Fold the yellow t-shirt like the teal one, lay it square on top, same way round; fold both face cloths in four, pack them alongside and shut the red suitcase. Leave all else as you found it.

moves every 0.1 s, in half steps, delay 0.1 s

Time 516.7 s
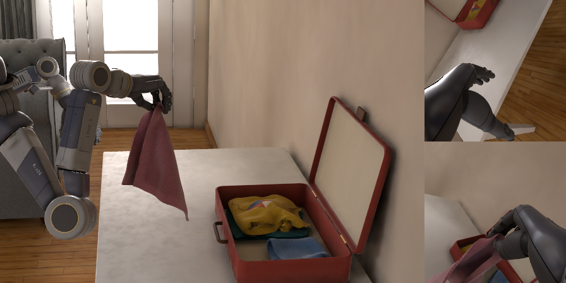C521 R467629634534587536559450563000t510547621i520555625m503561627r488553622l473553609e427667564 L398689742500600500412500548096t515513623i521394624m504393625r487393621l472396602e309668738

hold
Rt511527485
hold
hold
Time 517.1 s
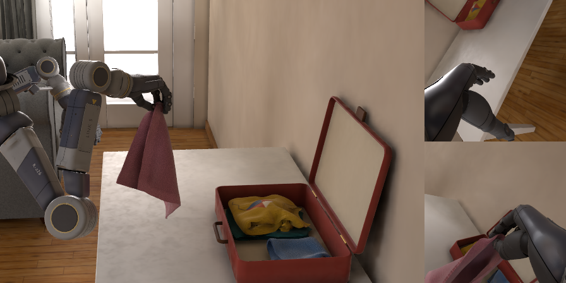C521 R467629634534587536559450563000t508548621i518556625m503562627r488553622l473553609e427667564 L398689742500600500412500548096t515513623i521394624m504393625r487393621l472396602e309668738

hold
hold
hold
hold
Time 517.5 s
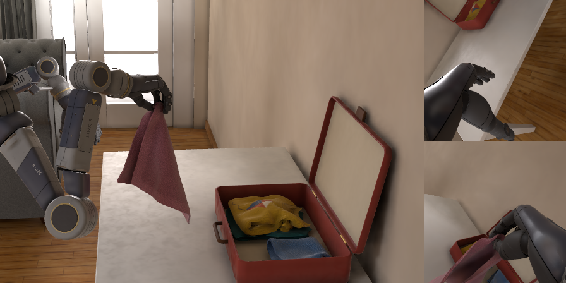C521 R467629634534587536559450563000t508548621i518556625m503562627r488553622l473553609e427667564 L398689742500600500412500548096t515513623i521394624m504393625r487393621l472396602e309668738

hold
hold
hold
hold
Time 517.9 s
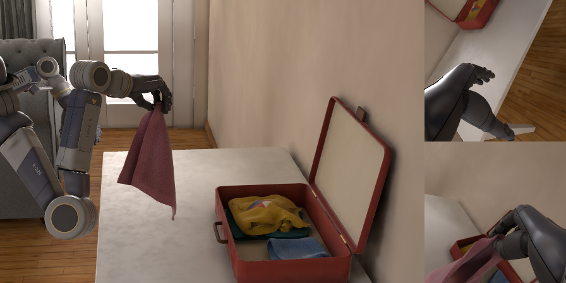C521 R467629634534587536559450563000t508548621i518556625m503562627r488553622l473553609e427667564 L398689742500600500412500548096t515513623i521394624m504393625r487393621l472396602e309668738

hold
hold
hold
hold
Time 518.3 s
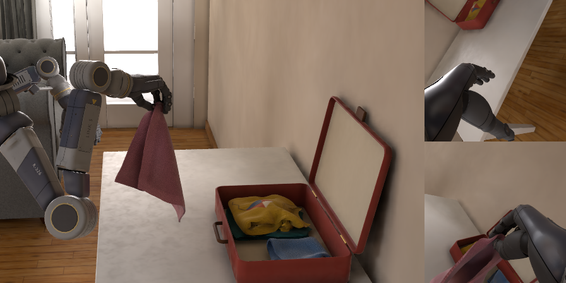C521 R467629634534587536559450563000t508548621i518556625m503562627r488553622l473553609e427667564 L398689742500600500412500548096t515513623i521394624m504393625r487393621l472396602e309668738

B501502499
B504510494
B508521486
B513534477
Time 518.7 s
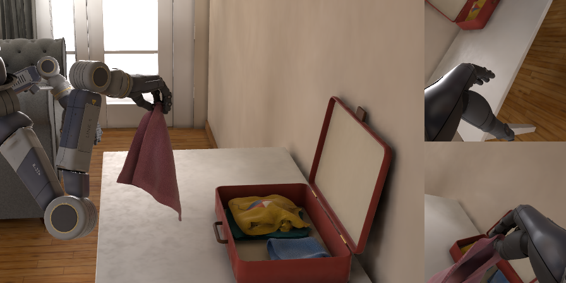C521 R467629634535587536560450562000t508548621i518556625m503562627r488553622l473553609e426667567 L400689743500600500413500549096t515513623i521394624m504393625r487393621l472396602e312668743

B518544471
B521552466
B523555464
B523556462
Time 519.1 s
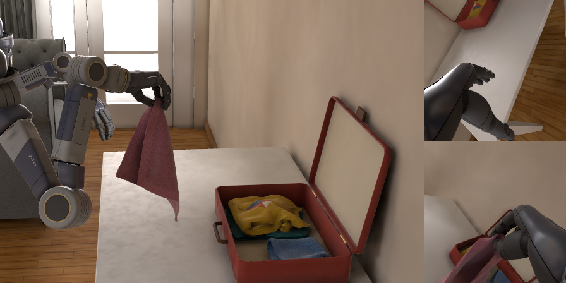C521 R467629643537587533565450558000t508548621i518556625m504562627r488553622l473553609e421667578 L408689758500600500417500556096t515513623i521394624m504393625r487393621l472396602e320668762

B523554463
B520550466
B517543472
B513533478
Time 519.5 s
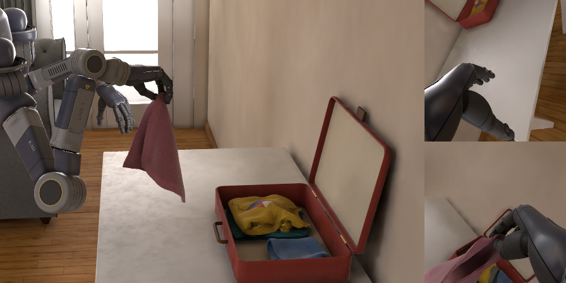C521 R469629657541587528571450550000t508548621i518556625m504562627r488553622l473553609e414667599 L424690778500600500425500566096t515513623i521394624m504393625r487393621l472396602e338668795

B509521486
B504509494
hold
hold
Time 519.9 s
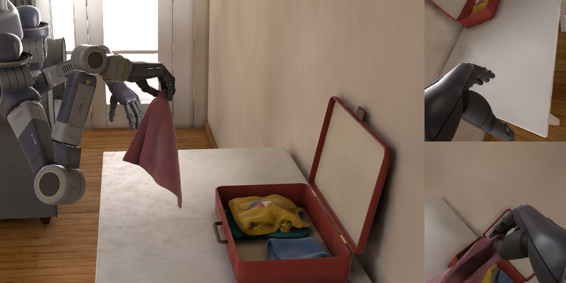C521 R469629661542587526573450547000t508548621i518556625m504562627r488553622l473553609e413667603 L430690783500600500427500568096t515513623i521394624m504393625r487393621l472396602e342668801

hold
hold
hold
hold
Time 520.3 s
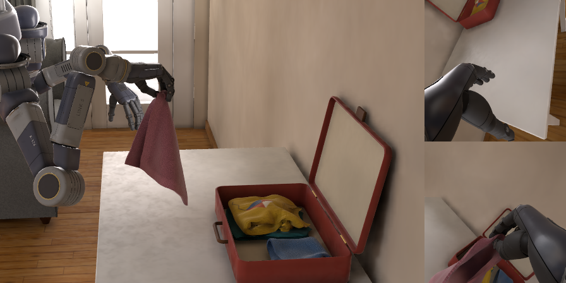C521 R469629660542587527573450547000t508548621i518556625m504562627r488553622l473553609e413667603 L429689782500600500427500568096t515513623i521394624m504393625r487393621l472396602e342668800

hold
hold
hold
hold
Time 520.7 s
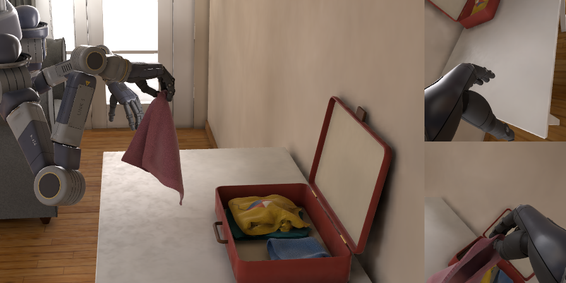C521 R469629660542587527573450547000t508548621i518556625m504562627r488553622l473553609e413667603 L429689782500600500427500568096t515513623i521394624m504393625r487393621l472396602e342668801

hold
hold
hold
hold
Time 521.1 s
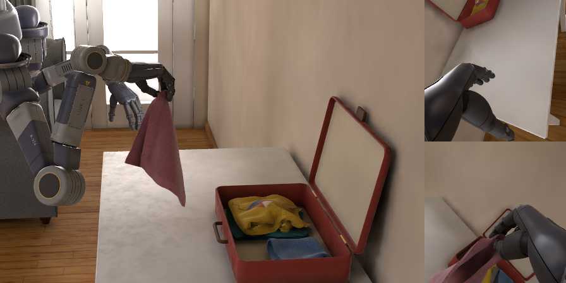C521 R469629660542587527573450547000t508548621i518556625m504562627r488553622l473553609e413667603 L429689783500600500427500568096t515513623i521394624m504393625r487393621l472396602e342668801

R501500509500498500500
R505500523
R510500537500496500500
R515500548500492500500
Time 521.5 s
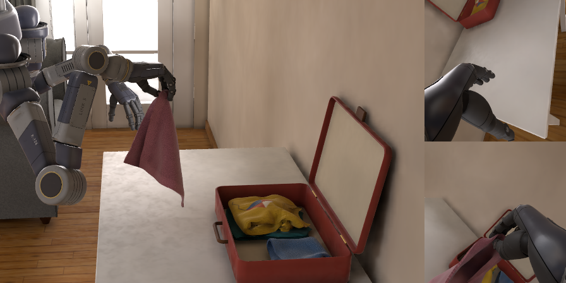C521 R470629664542587527572450548000t508548621i518556625m504562627r488553622l473553609e416666605 L429689782500600500427500568096t515513623i521394624m504393625r487393621l472396602e342668801

R519500560500490500500
R522500565501492498500
R521502569501492498500
R519502566500490500500
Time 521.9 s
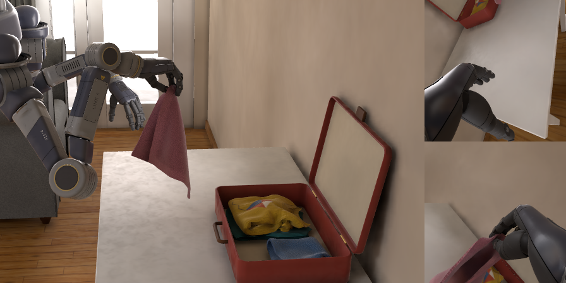C521 R474630675540587529569450552000t508548621i518556625m504562627r488552622l473553609e421664609 L429689783500600500427500568096t515513623i521394624m504393625r487393621l472396602e342668801

R518500559500490500500
R516500552501492498500
R512500538501494498500
R506500525e510492508
